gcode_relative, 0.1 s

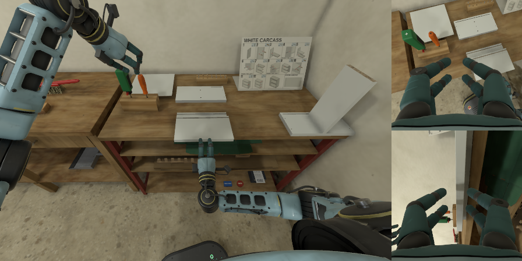R 481 -161 34, 97 -25 0, 0 0 -100, 35, tips 19 -26 131, 19 26 131, -19 26 131, -19 -26 131. L 639 45 331, 52 -31 -79, -52 -86 0, 20, tips 19 18 131, 19 -18 131, -19 -18 131, -19 18 131. Base. Head -16 48. Camera 130 -22 540, 65 -18 -74, -27 -96 0

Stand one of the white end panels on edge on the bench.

T1 G91 G1 X9.0 Y-2.4 Z-0.6 A0.0 B0.0 C0.0 S35.7
